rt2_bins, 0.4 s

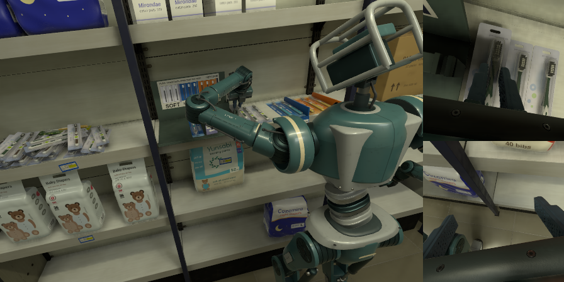R 223 -356 791, 60 23 -77, 35 -94 0, 110. L 534 229 1196, 55 0 -83, 0 -100 0, 17. Base. Camera -506 533 1595, 87 -13 -48, -20 -98 -9

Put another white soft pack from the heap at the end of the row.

0 128 128 128 128 128 128 0 125 130 121 129 130 128 222 128 128 128
